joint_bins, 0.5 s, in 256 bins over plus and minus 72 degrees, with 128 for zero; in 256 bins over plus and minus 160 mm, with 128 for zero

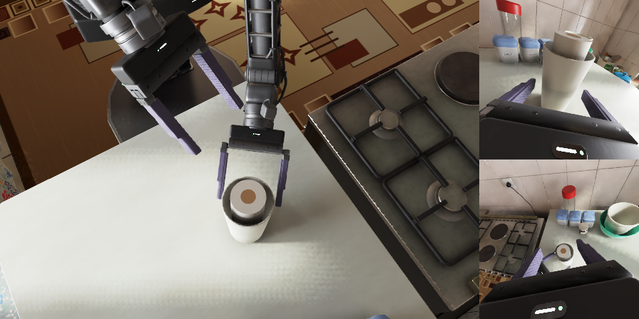R joints -26 9 -15 98 -12 34 -8, 636 -134 408, 65 24 -72, 35 -94 0, 82. L joints -27 63 -20 101 -26 -47 9, 672 -88 100, 73 -58 -36, -62 -79 0, 110. Torso joints 582. Camera 901 -243 936, -34 20 -92, 51 86 0

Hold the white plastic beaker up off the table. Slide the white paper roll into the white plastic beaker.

128 128 128 128 128 128 128 189 126 106 121 163 124 115 123 255 128
